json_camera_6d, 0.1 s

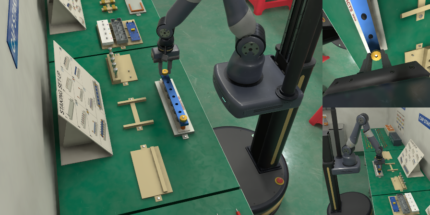R 16 -158 1626, -1 70 71, -97 17 -19, 27. Base. Camera 1925, 0 -71 -71
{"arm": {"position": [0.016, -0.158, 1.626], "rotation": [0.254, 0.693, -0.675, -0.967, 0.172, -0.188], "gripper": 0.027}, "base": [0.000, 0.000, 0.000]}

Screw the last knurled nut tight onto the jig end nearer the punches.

{"arm": {"position": [0.016, -0.156, 1.628], "rotation": [0.254, 0.693, -0.674, -0.967, 0.171, -0.189], "gripper": 0.000}, "base": [0.000, 0.000, 0.001]}
